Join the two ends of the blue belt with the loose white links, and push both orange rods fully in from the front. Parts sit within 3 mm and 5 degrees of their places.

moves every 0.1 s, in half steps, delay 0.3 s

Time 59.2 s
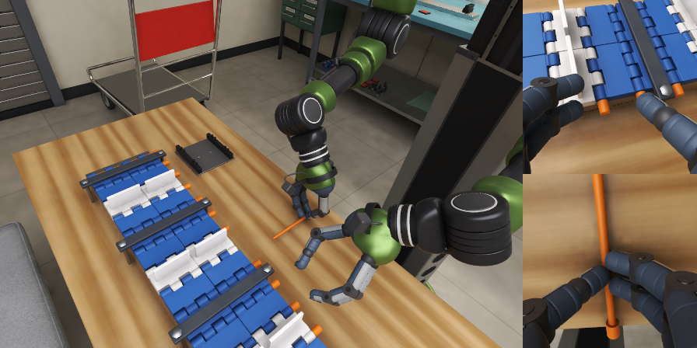C543 R539643374500600499436501577000t500491645i512505646m488506647e581567452 L530616316429564472463500593040t500529646i512472646m488472647e643567369

hold
R509500509
Rm500498499
hold
hold
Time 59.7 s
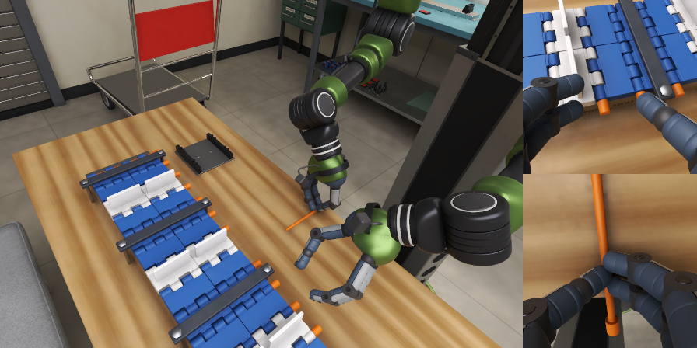C543 R545643379500600499436501577000t500493644i512503646m488504646e587568459 L530616316429564472463500593040t500529646i512472646m488472647e643567369

Rt500500499i500501500m500500499
Rt500493501i500509501m500509500
Rt500484501i500518501m500518501
Rt500482502i500520501m500520501
hold
Rt500493500
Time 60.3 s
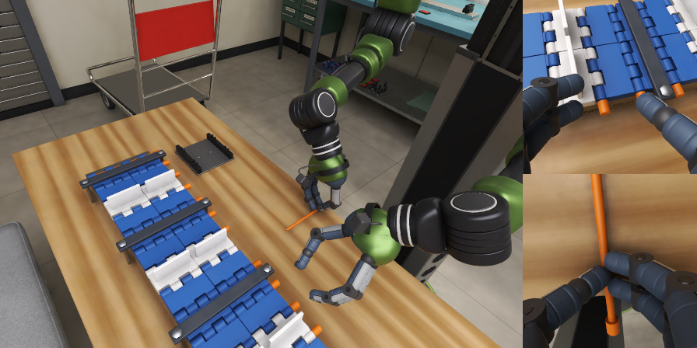C543 R546643380500600499436501577000t500490644i512507646m488507646e587568459 L530616316429564472463500593040t500529646i512472646m488472647e643567369

hold
hold
hold
R502498501
R503488502
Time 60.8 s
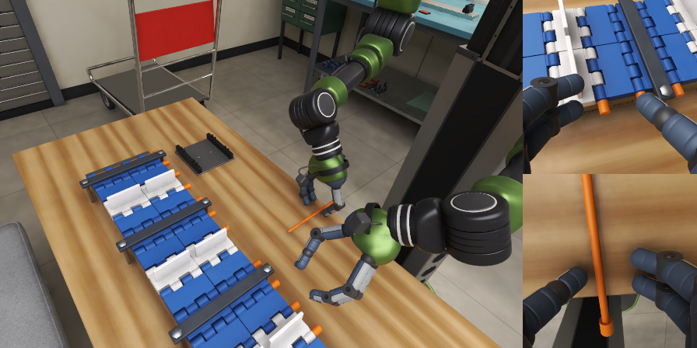C543 R546643380500600499436501577034t500474645i512524647m488525647e587568459 L530616316429564472463500593040t500529646i512472646m488472647e643567369

R505472503500498500500
R517460514502494501500
R535456530502488501500
R551464542503486500500
R556476545501484498500
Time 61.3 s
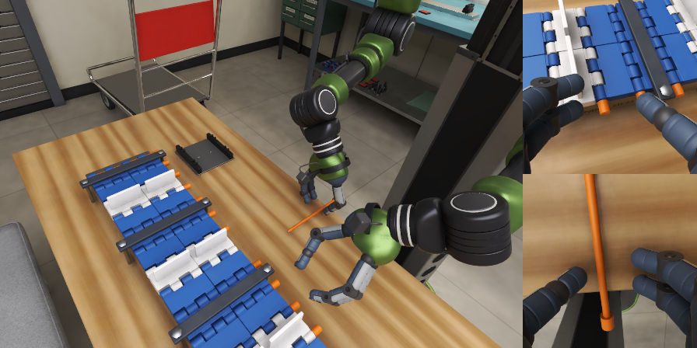C543 R546641380500600499436501577034t500473645i512525647m488525647e587568460 L530616316429564472463500593040t500529646i512472646m488472647e643567369

R550488541501486498500
R538496532
R525498520500494500500
R515500510
hold
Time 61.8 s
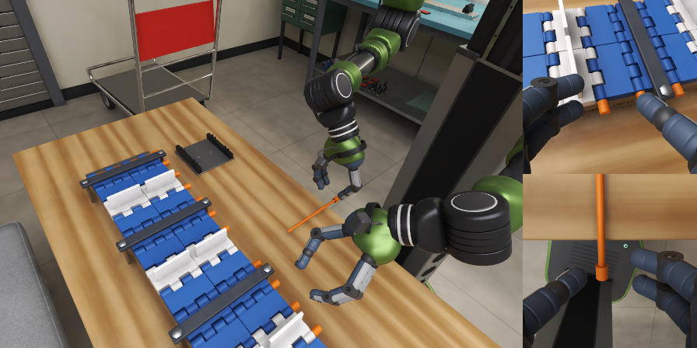C543 R554635386500600500429500571034t500473645i512525647m488525647e593568467 L530616316429564472463500593040t500529646i512472646m488472647e643567369

hold
hold
R506512499t500504500i500495500m500496500
R506526495t500505500i500494500m500495500
R507536493m500495500
R505540494500502500500t500505500i500494500m500495500
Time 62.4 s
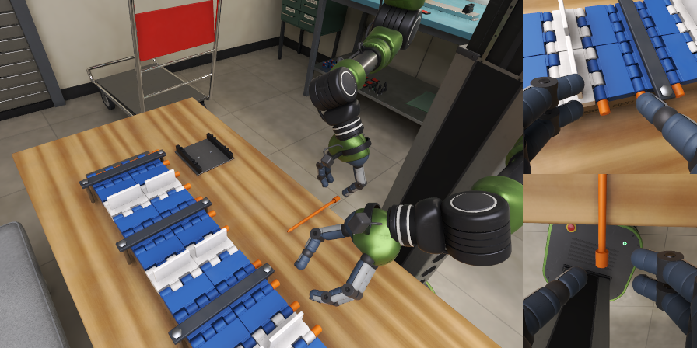C543 R557635389500600500428500569034t500473645i512525647m488525647e595568470 L530616316429564472463500593040t500529646i512472646m488472647e643567369

R505536496t500505500i500494500m500495500
R503530500t500505500i500494500m500495500
R503522500t500505500i500494500m500495500
R502514501t500505500i500494500m500495500
Rt500505500i500494500m500495500
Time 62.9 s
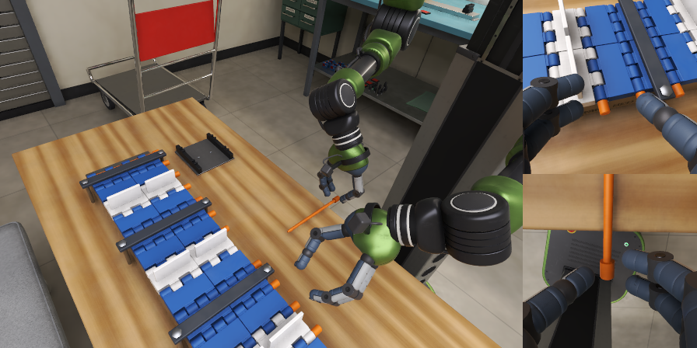C543 R558642387500600501428500569021t500480645i512517647m488519647e594568468 L530616316429564472463500593040t500529646i512472646m488472647e643567369

Rt500505500i500494500m500495500
Rt500500499i500499499m500494500
R502500501t500503499i500497499m500498499
Rt500506497i500494497m500496497
Rt500511496i500492497m500495497
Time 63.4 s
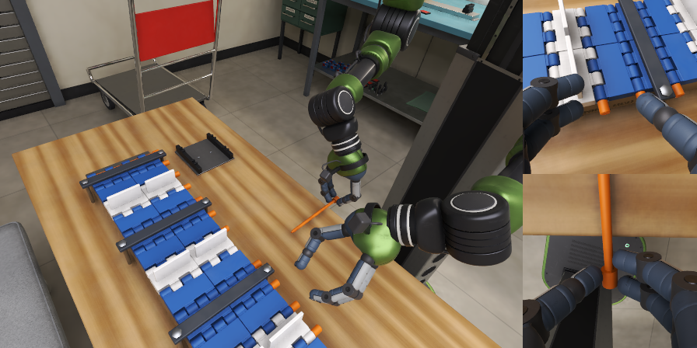C543 R558645387500600501428500570009t500486646i512510647m488513647e593568468 L530616316429564472463500593040t500529646i512472646m488472647e643567369

Ri500492497m500493497
hold
hold
R502488501
R498476503
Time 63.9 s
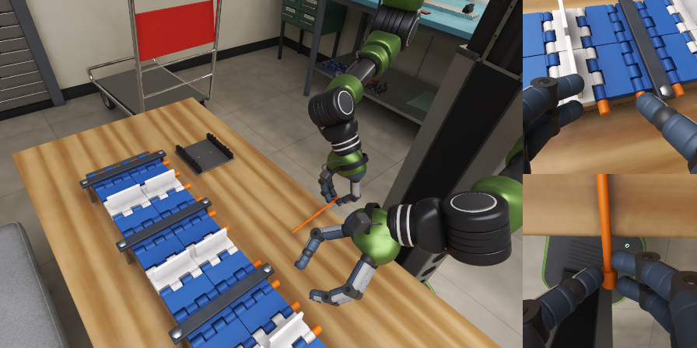C543 R558645387500600501428500570007t500487645i512509647m488511646e593568468 L530616316429564472463500593040t500529646i512472646m488472647e643567369

R481468516
R457466533
R426468555500502500500
R401472572500504500500
R386476580
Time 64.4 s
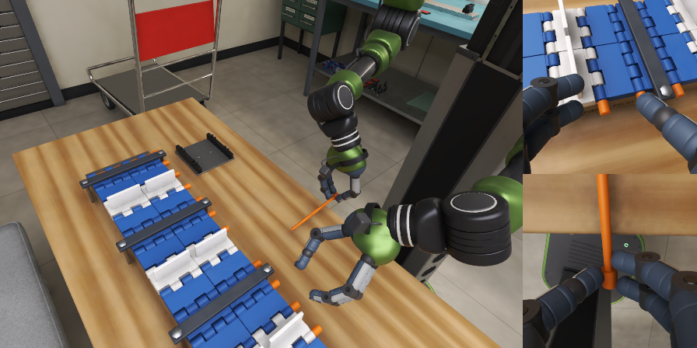C543 R556642388500600500428500570006t500487645i512509647m488511646e594568468 L530616316429564472463500593040t500529646i512472646m488472647e643567369

R379480586500504500500
R377482589502504501500
R376484591502506501500
R376486591
R376488591502504501500
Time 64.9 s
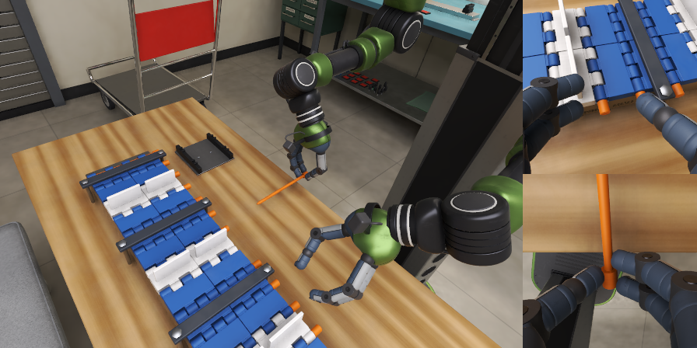C543 R536637402501600500430501571006t500487645i512509647m488511646e593568466 L530616316429564472463500593040t500529646i512472646m488472647e643567369

R376490591502504501500
R377492589502504501500
R387494582502504501500
R404496572502504501500
R427500554
